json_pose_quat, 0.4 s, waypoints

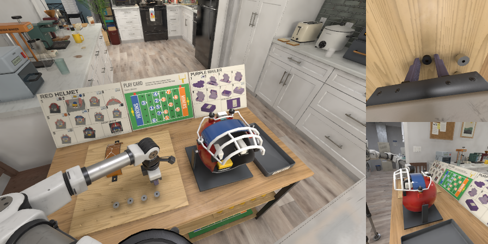R 612 -66 22, 0 1 -100, -100 6 0, 35. Base. Head -25 43. Camera 245 -36 701, 66 -31 -68, -43 -90 0
{"arm": {"position": [0.612, -0.066, 0.022], "rotation": [0.005, -0.687, 0.727, 0.003], "gripper": 0.035}, "base": [0.000, 0.000, 0.000], "head": [-0.443, 0.751]}

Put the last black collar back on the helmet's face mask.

{"arm": {"gripper": 0.000}, "base": [0.001, 0.000, 0.000], "head": [-0.446, 0.750]}
